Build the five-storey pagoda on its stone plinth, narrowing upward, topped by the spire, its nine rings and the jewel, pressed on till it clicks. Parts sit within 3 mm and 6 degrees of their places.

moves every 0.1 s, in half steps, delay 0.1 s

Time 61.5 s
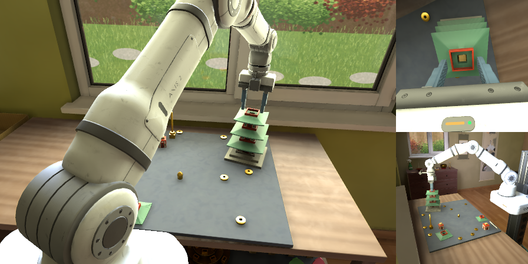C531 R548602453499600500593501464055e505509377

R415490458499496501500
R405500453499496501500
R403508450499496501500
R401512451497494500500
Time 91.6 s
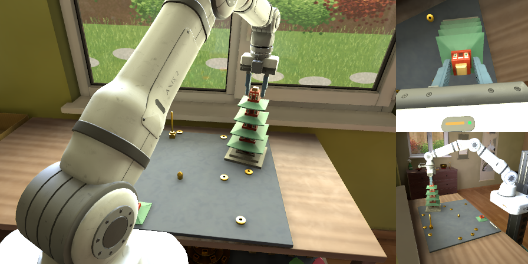C531 R549587454500600500593500463040e504506375

R493446495
R473462478499498501500
R449486460497496500503
R428510443496496501500
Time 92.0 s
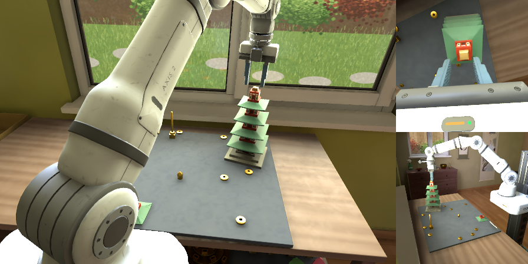C531 R546579451500600499593500464040e502502372

R420524437496496501500
R418534434496496501500
R418538434496496501500
R418540434496496501500
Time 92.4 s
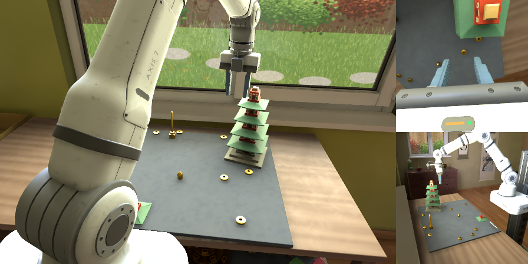C531 R527586436500600497594499467043e490488361

R422542436496496501500
R420544437497496503500
R420546437497496503500
R422546436496496501500
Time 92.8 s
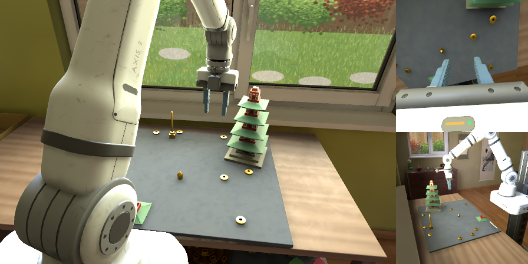C531 R510595423499600494595499470043e483482354

R423548437494494502500
R422550438
R423550440496496501500
R423550437496496501500
